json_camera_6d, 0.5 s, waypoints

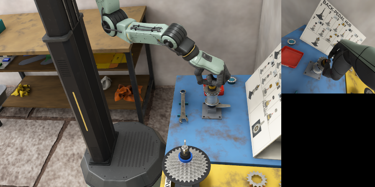R 280 -32 1129, 18 77 61, 94 5 -33, 11, tips 23 35 129, 24 78 131, 8 52 89, -13 49 79. Base. Camera 1679, -14 -77 -62
{"arm": {"position": [0.280, -0.032, 1.129], "rotation": [0.282, -0.637, 0.717, 0.943, 0.046, -0.330], "gripper": 0.011, "thumb": [0.023, 0.035, 0.129], "index": [0.024, 0.078, 0.131], "middle": [0.008, 0.052, 0.089], "ring": [-0.013, 0.049, 0.079]}, "base": [0.000, 0.000, 0.000]}

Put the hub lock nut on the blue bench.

{"arm": {"position": [0.278, -0.032, 1.129], "rotation": [0.738, -0.498, 0.454, 0.653, 0.362, -0.665], "gripper": 0.011, "thumb": [0.023, 0.034, 0.129], "index": [0.024, 0.078, 0.131], "middle": [0.008, 0.052, 0.089], "ring": [-0.013, 0.049, 0.080]}, "base": [0.000, 0.000, 0.000]}
